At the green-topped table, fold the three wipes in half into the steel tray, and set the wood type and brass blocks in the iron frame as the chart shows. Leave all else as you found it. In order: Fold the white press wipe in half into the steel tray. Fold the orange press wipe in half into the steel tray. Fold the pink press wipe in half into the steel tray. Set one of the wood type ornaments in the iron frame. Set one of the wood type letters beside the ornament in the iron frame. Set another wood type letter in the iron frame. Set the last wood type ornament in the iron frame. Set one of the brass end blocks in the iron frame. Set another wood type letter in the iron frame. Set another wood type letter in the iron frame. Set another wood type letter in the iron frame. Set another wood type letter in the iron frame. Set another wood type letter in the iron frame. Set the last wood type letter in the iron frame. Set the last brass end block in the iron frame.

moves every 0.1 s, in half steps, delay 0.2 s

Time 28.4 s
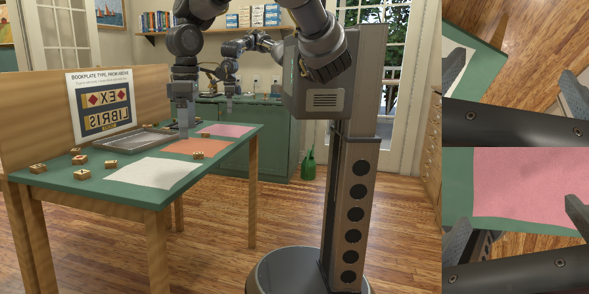C516 R511571639500600500506500600110e546484685 L480550438500600500495500400110e526458403

hold
B505500504
B518500515
B534501529
R490502497 L492506497 B547502541
L489508495 B552502544
B551502542
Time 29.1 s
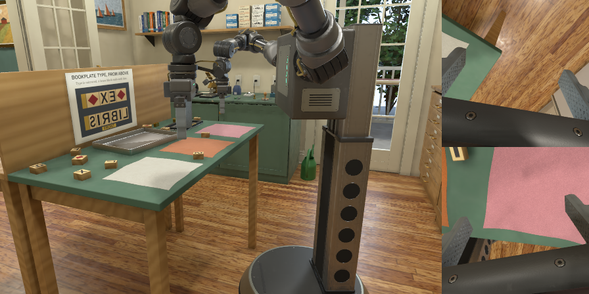C516 R492571633500600500498500600110e524484681 L476549431500600500502500400110e524458399

B542501535
B527501523
hold
R509498505 L507494505
hold
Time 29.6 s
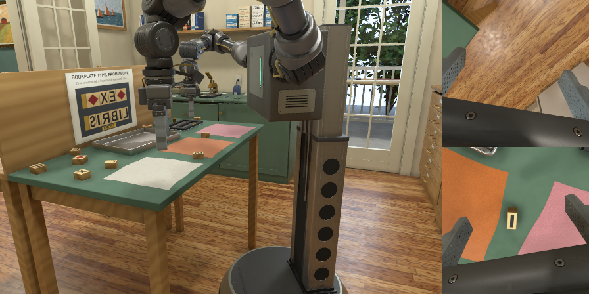C516 R463571622501600500488500599110e491484673 L468550418501600500512500401110e521458392

L500498502
hold
hold
hold
hold
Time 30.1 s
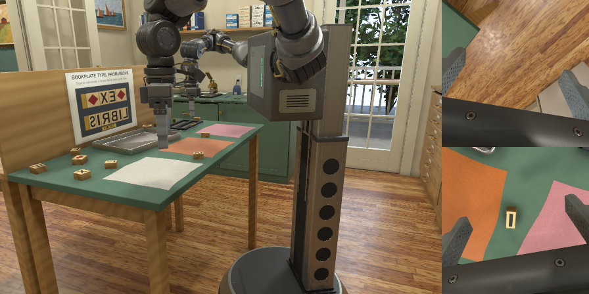C516 R464571622500600500488500599110e492484673 L468550419500600500512500401110e520458393

hold
hold
hold
hold
L504498497
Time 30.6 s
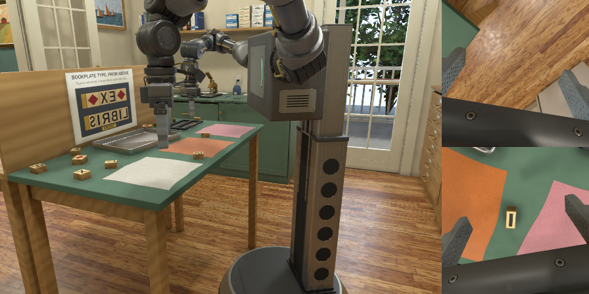C516 R465571622500600500488500599110e492484673 L468550419500600500512500401110e521458393

L505498491
L508500485
L511500476502498502500e525502489
L516500470503498504500e534502485
L521500463e542504480
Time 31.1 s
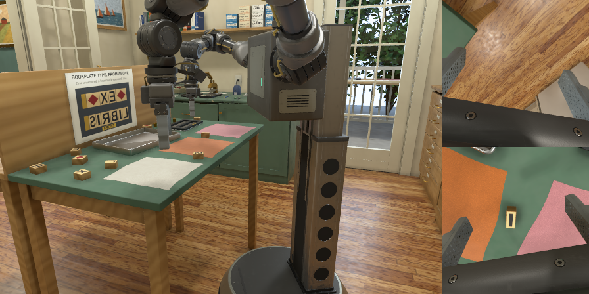C516 R465571622500600500488500599110e492484673 L470550416500600500512500401110e523459391

L527502458503500504500e545508478
L530506456504500503500e551512475
L534510455506500503500e557516474
L541516456506500503500e561522474
L543520458509502505500e565530471
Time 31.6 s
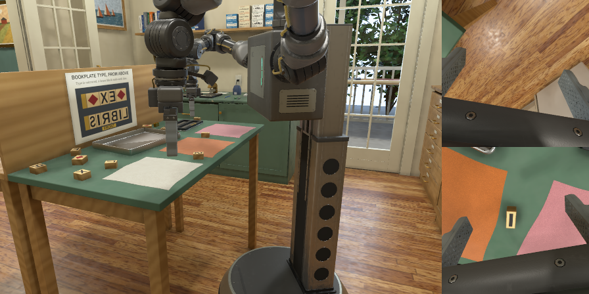C516 R465571622500600500488500599110e492484673 L476551407497600504512504401110e535461386

L546528464511504507500e567536471
L545536472513506506500e566546469
L542546482517510508500e564558469
L532554500522516511500e561572470
L519562524527524519500e553590471
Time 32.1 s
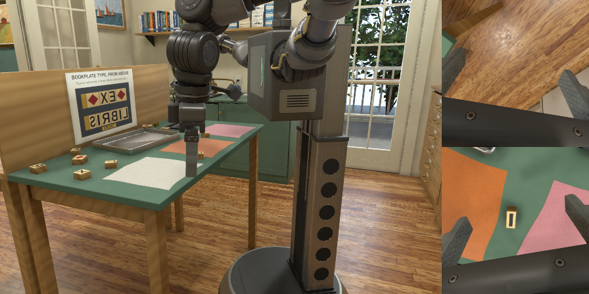C516 R465571622500600500488500599110e492484673 L487558399492599515508515401110e551471378

L495566555534534528500
L467562587540544539500
L438546613543550553500
L419524632543552563500
L406504642542552569500e471650498
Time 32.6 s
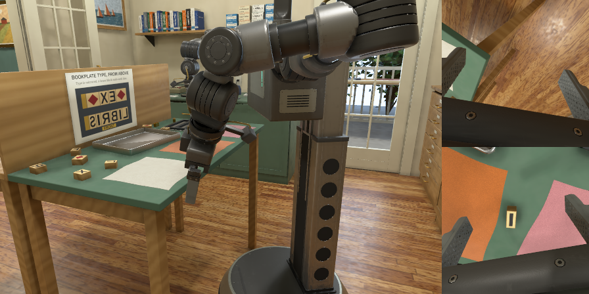C516 R465571622500600500488500599110e492484673 L484572413477585547472540413110e560497372

L406488644540548569500e457648510
L412482641535544562500e434632519
L428486629526538547500e421608527
L443492617516534532500e409582530
L456496609507534521500e401554531
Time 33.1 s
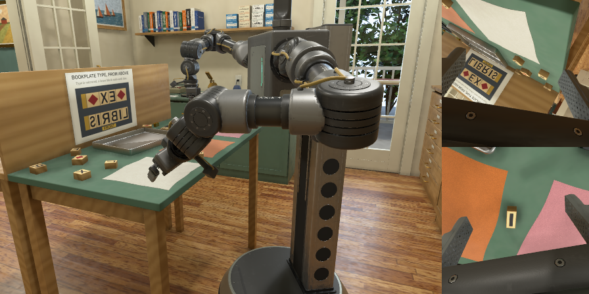C516 R465571622500600500488500599110e492484673 L463571447467550580422534447110e548531374

L467498603500534514500e396536534
L473494598496536513500e390518537
L479492598491538511500e385502542
L482490591487540512500e385488546
L485488587483540512500e384472550
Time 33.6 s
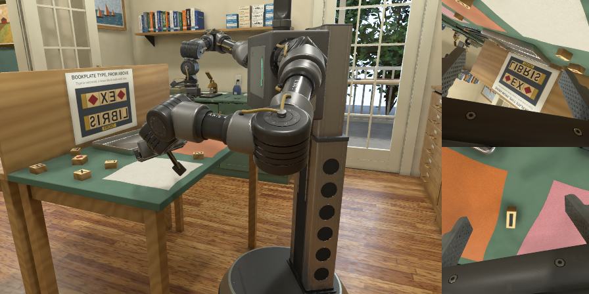C516 R465571622500600500488500599110e492484673 L455570472486546588406523474110e521539383

L489486580480540515500e388456551
L489486570476538515500e392444555
L492488560472538516500e401434558
L492492547470536514500e409426561
L493496537466534515500e416420564
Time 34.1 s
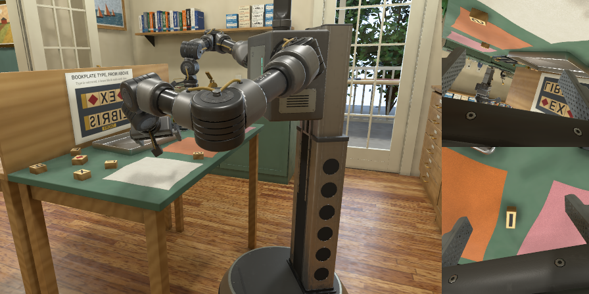C516 R465571622500600500488500599110e492484673 L452568491508560580400509504110e495529396

L489502526463530513500e428410564
L486504516461526513500e436410567
L480506503461522513500e446408564
L479506493460518515500e458410562
L475508481460514515500e468412559
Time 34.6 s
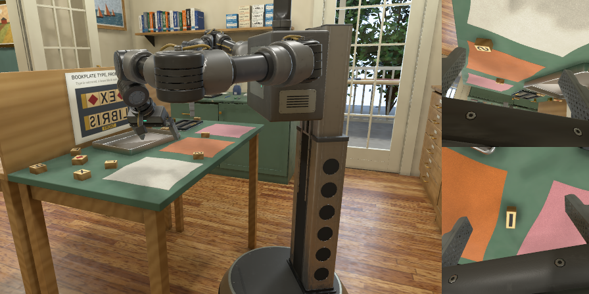C516 R465571622500600500488500599110e492484673 L449568497517582555404503526110e478508412

L472502473460512515500e474416560
L469498468461510513500e479420557
L467496464463508513500e487426552
L467490462467504512500e492434547
L469486462472504514500e498438543
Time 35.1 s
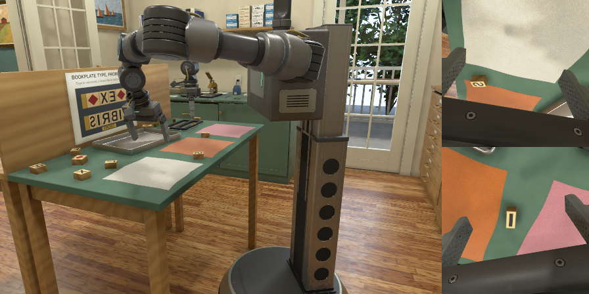C516 R465571623500600500488500599110e492484673 L442569491511596525407501536110e472489426

L475486465475502511500e499450536
L478486469477502511500e500458532
L480486474481502509500e501468526
L485488480487502506500e503474520
L490492487492500503500
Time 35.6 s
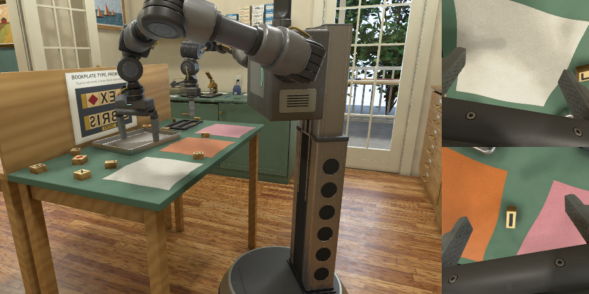C516 R465571622500600500488500599110e492484673 L436566483502600505407500537110e471479433

L495496493494500503500
L497498496
hold
hold
R497500478500494500497 L500502500502500500497
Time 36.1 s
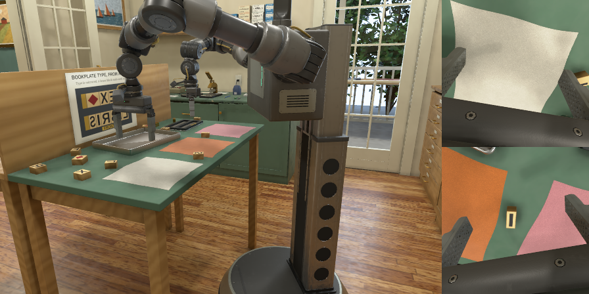C516 R465571622500600500488500599110e492484673 L434564481500600500407500538110e472475436

R496500454500486500490 L502504500502500500490
R489502421500476500500 L500508498
R487504401500468500486 L500512498500500500493
R485504389500464500500e408468401 L500512498
R487502387500464500493e413472395 L500512500500500500494
R487502387500466500500e421478390 L500510500
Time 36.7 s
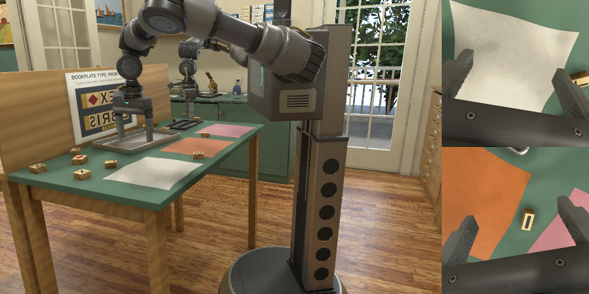C516 R463571610500600500475500597093e480480663 L434565481500600500407500538093e471476436

R487502387498466500493e433482388 L502512500500500500493
R485504387498464500500 L500510500
R485502387498464500494 L500510500500498500493
R487504387500464500500 L500510500
R487502389500466500493 L502512500500500500494
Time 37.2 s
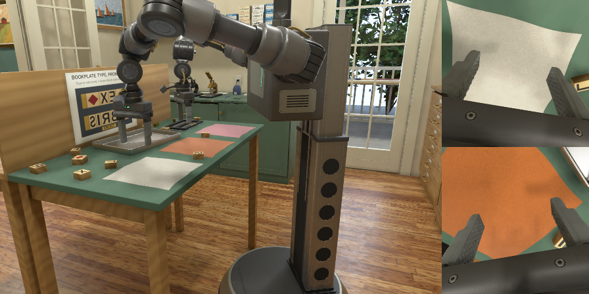C516 R459572580500600500445500583074e459474631 L434568481500600500407500538074e471478436

R487504389498466500500e471498391 L502512500
R485502387498466500493 L500512500500500500493
R485502389498464500500 L500510500
R487504389500464500494 L500510500500500500493
R485504389500466502500 L500510500
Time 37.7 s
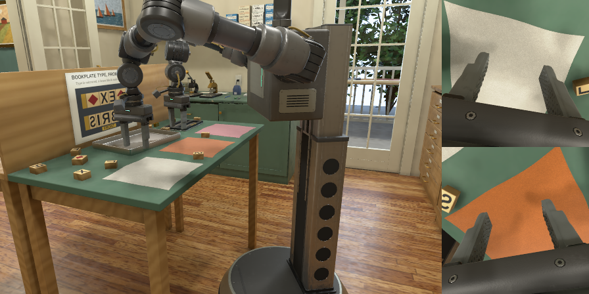C516 R456573552500600500423500564059e452474603 L434571481500600500407500537060e470480436

R487502391498466502496e504504397 L500510500500500500497
R488502411498472500500e507502418 L500508500
R491502433498478500500 L500506502
R495500464
hold
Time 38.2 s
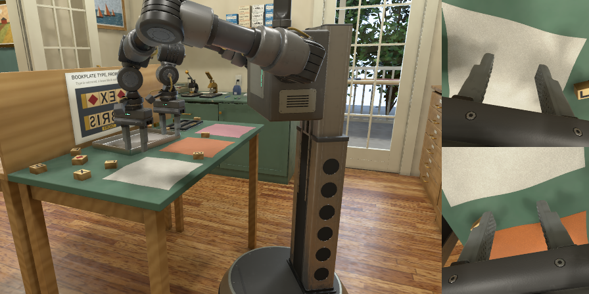C516 R452574528500600500409500541049e452476581 L434574480500600500407500537050e469481436

R500500500500500500500
L502500500
hold
R500506500 L500508500
R498520500 L500520500
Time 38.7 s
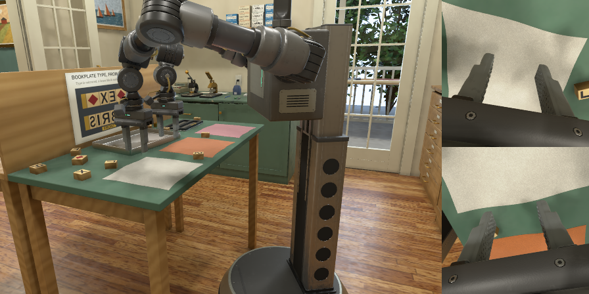C516 R452574525500600500407500537049e452476579 L434574481500600500407500537050e469481436

R498538500 L500538500
R498556498 L497556496
R499568496 L499568496
R499572496 L499572496
R499564496e494544485 L500564498e490540503
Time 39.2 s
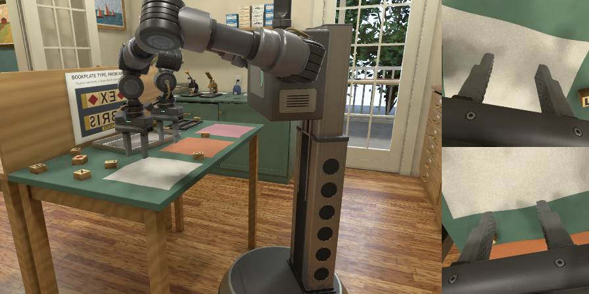C516 R452582524500600500407500538049e450484577 L434582480500600500407500537050e467489436

R500550498 L500552498e493530507
R500536500 L500536500
R502528502 L502526500
R502520500 L500518500
R500514500 L500514500
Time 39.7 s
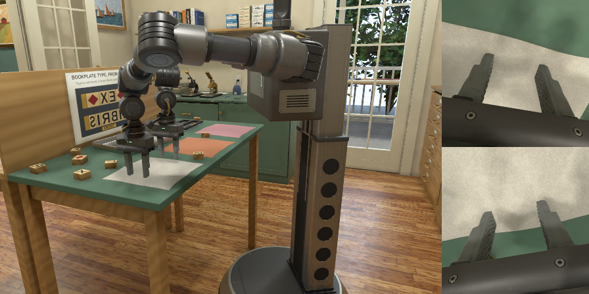C516 R452596524500600500407500538049e449492575 L434595480500600500407500537050e466496437

L500508500
R500504500
hold
L500500500
hold
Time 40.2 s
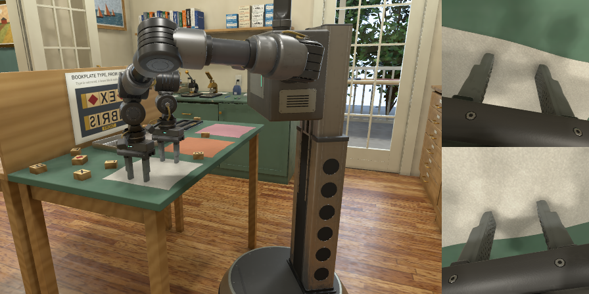C516 R452598524500600500407500538049e449494574 L434598480500600500407500537050e466498437

hold
L500502500
R500502500
R500504500 L500504500
R500506500 L500504500
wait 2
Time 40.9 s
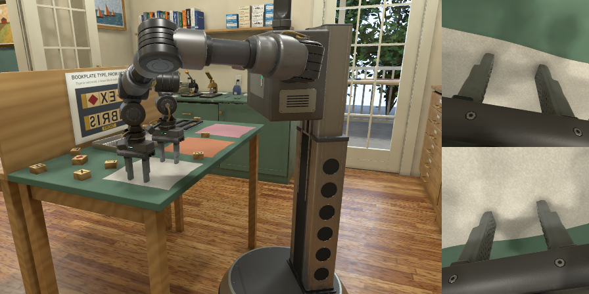C516 R452599524500600500407500538049e449494574 L434599480500600500407500537050e465498437

R500502500500500500495 L500502500500500500495
hold
L500502500500500500495
hold
R500502500500500500495 L500502500500500500494
hold
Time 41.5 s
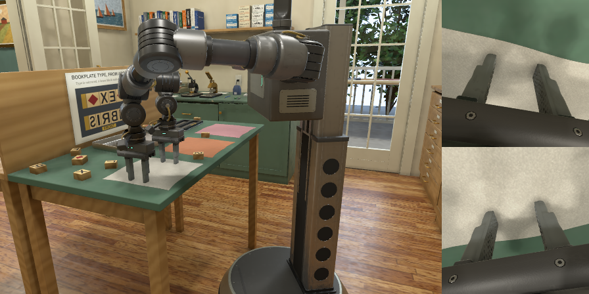C516 R452599524500600500407500538045e449495574 L434599480500600500407500537045e465498437

hold
hold
R500502502500500500494 L500502500500500500495
hold
R500502502500500500495 L500502500500500500495
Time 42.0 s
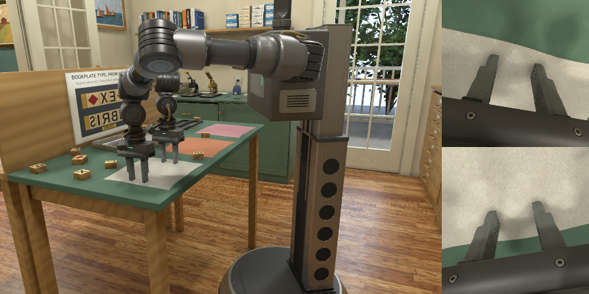C516 R452599524500600500407500538034e449495574 L434599480500600500407500537035e465498437

hold
R500502500500500500495 L500502500500500500495
hold
R500502500500500500495 L500502500500500500494
hold
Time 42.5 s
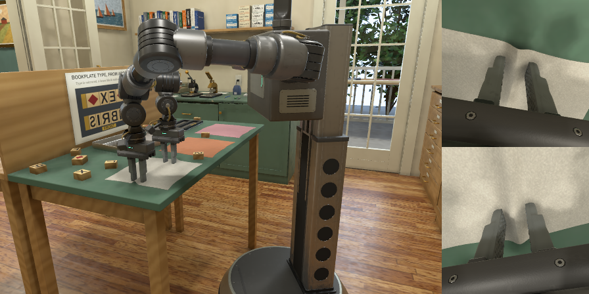C516 R452599524500600500407500538025e449495574 L434599480500600500407500537025e465498437

R500502500500500500494 L500502500500500500495
hold
R500502500500500500495 L500502500502500500495
hold
hold
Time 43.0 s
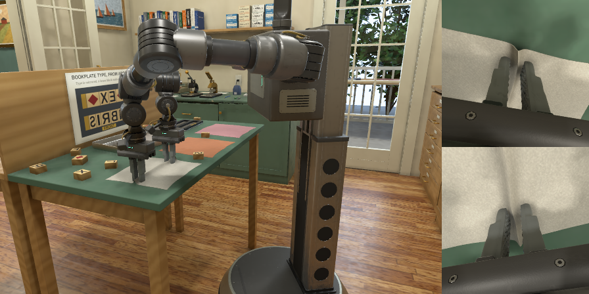C516 R452599524500600500407500538009e449495574 L434599480500600500407500537009e465498437

hold
R500502502500500500497 L500504500500500500497
hold
R498502500500500500505 L500504500500500500504
hold
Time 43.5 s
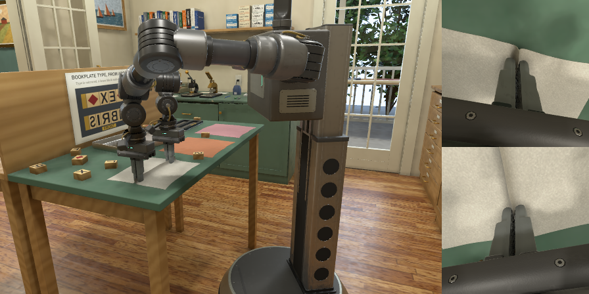C516 R452599524500600500407500538003e449495574 L434599480500600501407500537003e466498437

R498502500500500500495 L500504500500500498495
hold
hold
hold
hold
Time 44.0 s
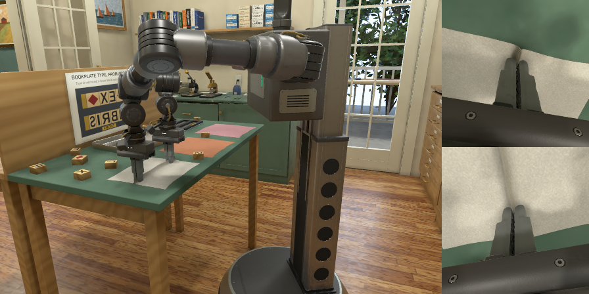C516 R452599524500600500407500538002e449495574 L434599480500600500407500537002e465498437

hold
R500494500 L500494500
R500484500 L500484500
R500468500 L500470500
R500458502 L500458500
R502454502 L502452500
R500454500 L500452500
R500454500e508460503 L500454500
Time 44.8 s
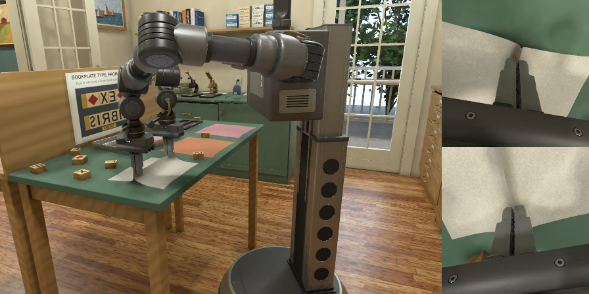C516 R452593524500600500407500538002e449491576 L434593480500600501407500537002e466495436

R498454500502500500500 L500454500
R500454500 L500454500
R500452500 L502454500500498502500
R496450501500496502500 L502452500500496502500
R492452501501494504500 L502450498501494504500e513462492
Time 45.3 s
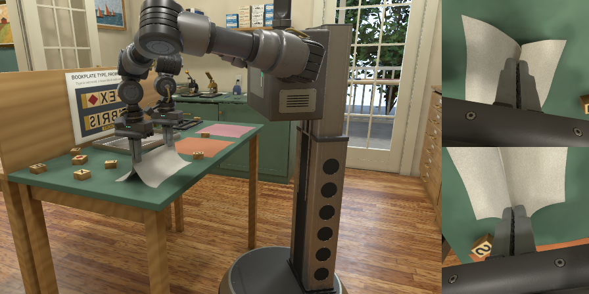C516 R452580524500600500407500537002e451480577 L434580480500600501407500537002e468486435

R486452502503490506500 L499450496501490506500
R482454502503488508500 L501452496503488508500
R480456503503484510500 L503458496503486510500
R478460501504484512500 L503462496503484510500
R478466501504484512500 L501466496503484510500
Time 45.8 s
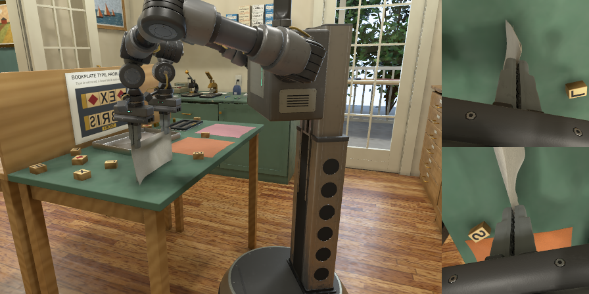C516 R448569524495600501405494529002e454471578 L434569479494600502405494529002e472478431

R476466501503484510500 L502466498503484510500
R476468503501484510500e516468500 L501466496501484510500
R478468503501486510500 L501468496501486510500
R482472502501488510500 L501472496501488508500
R488478500501490506500 L502480498501490506500
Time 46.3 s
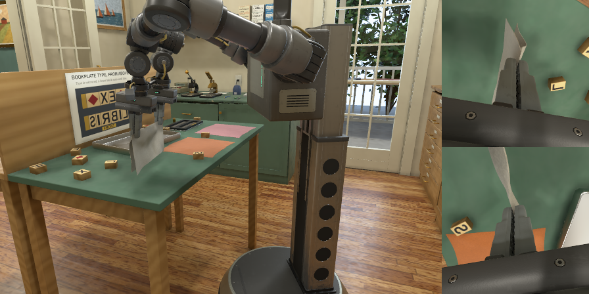C516 R443561525486599502402485516002e458464578 L435561478486599503402485516002e476474427

R492488499 L500488498
L500496500
hold
hold
hold
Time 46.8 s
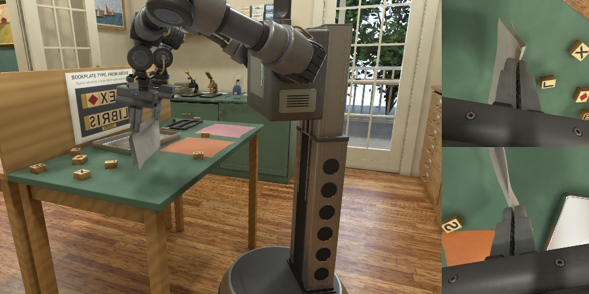C516 R441558525483599502402483512002e459462578 L435558478483599502402483512002e477472426

hold
hold
hold
hold
hold
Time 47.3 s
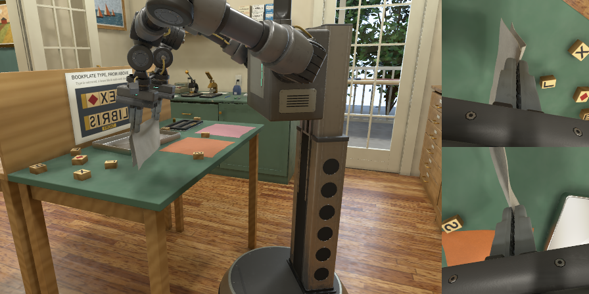C516 R441558525483599502402483512002e459462578 L435558478483599502402483512002e477472426

hold
hold
hold
hold
hold
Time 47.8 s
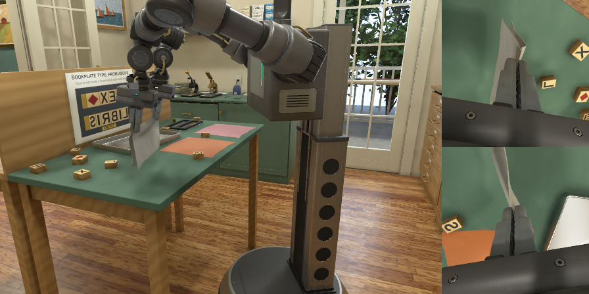C516 R441558525483599502402483512002e459462578 L435558478483599502402483512002e477472426

B500500496
B500500486
B500500471
R499500506 L499500504 B500500456
B500500443
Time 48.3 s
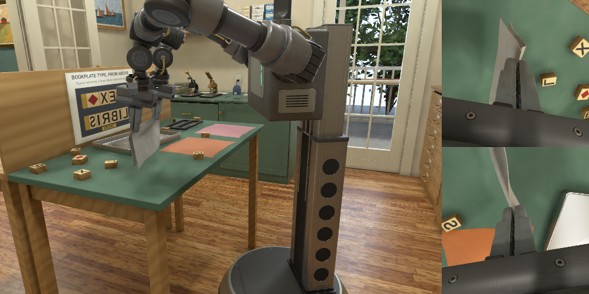C516 R441558529483599503403483516002e461462582 L433558482483599503403483515002e473472429

B500500433
L501498504 B500500427
R502498502 B501500424
B501500424
B501500428
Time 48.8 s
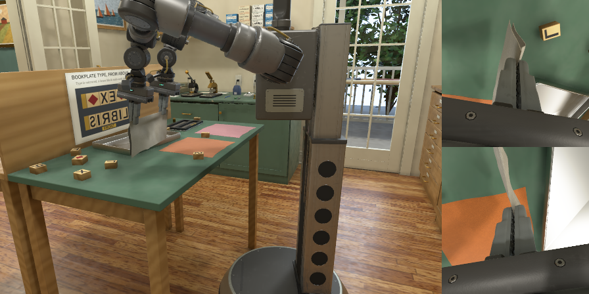C516 R444558559484599506409483538002e475462606 L425558516484599507409483538002e451472454

B501500436
B501500447
R499500496 L499500496 B501500459
R499500496 L499500496 B501500477
L499500494 B501500491
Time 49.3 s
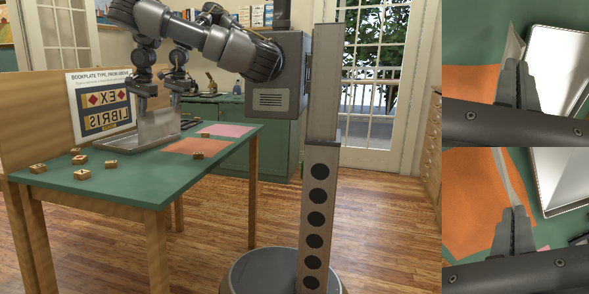C516 R452558585486599509419483557002e493462624 L425558546486599510419483556002e437472481

R499500494
hold
hold
hold
hold
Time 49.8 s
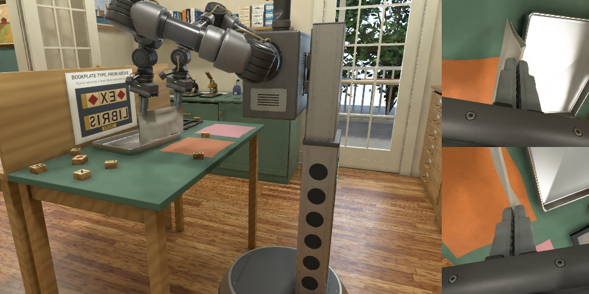C516 R453558586486599510420483558002e494462624 L424558548486599510420483558002e436473482

hold
hold
hold
hold
hold
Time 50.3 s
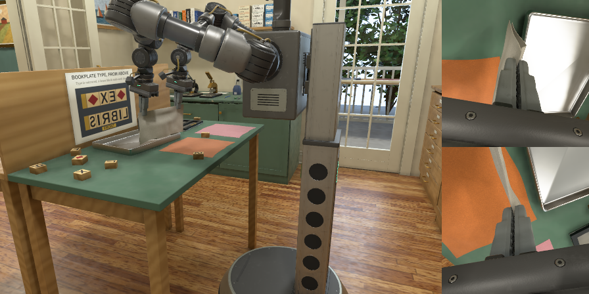C516 R453558586486599510420483558002e494462624 L424558548486599510420483558002e436472482

hold
hold
hold
R489500510502500502500 L491500507500500502500
R476500519503498504500 L478500517503498504500
R460500534503498506500 L462500531505498505500
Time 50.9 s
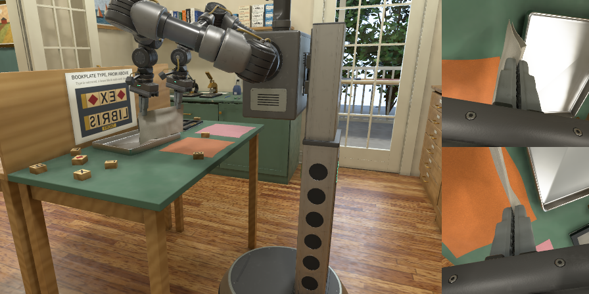C516 R452558586486599510420483558002e494462624 L424558548486599510420483558002e436472482

R447500543505496507500 L453500539505496507500
R440500548505496509500 L447500543505496509500
R440500548507496509500 L446500546505496509500
R440500550505496509500e496506503 L446500546505496509500
R440500548505496509500 L447500543505496509500
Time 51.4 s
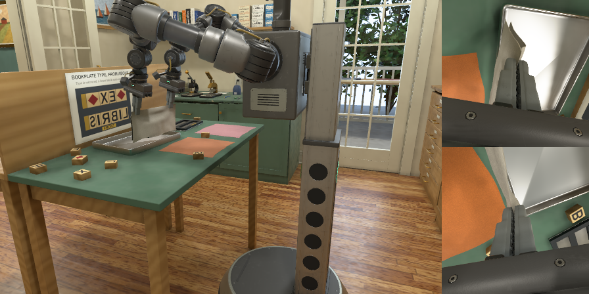C516 R440558596480597513420476555002e493464626 L413558557480597513420476554002e436475490

R440498548505496509500 L447500543507496509500
R440500548507496509500 L445498544507496509500
R440498548507496509500 L445498544506496511500
R440498548505496509500 L445500544506496511500e508508545
R440498548505496509500 L447500543506496511500
